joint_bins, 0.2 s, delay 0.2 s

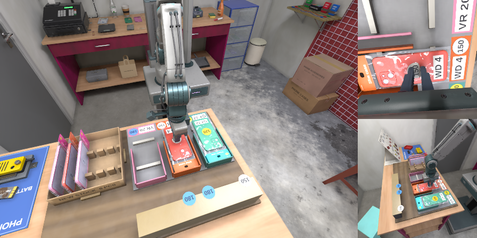R joints 8 26 0 114 -2 43 81, 497 -68 56, -5 -1 -100, -100 -3 5, 14. Torso joints 517. Base. Camera 899 -163 595, -67 18 -73, 26 96 -1

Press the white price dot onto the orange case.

128 129 128 127 128 129 128 65 128 128 128 128
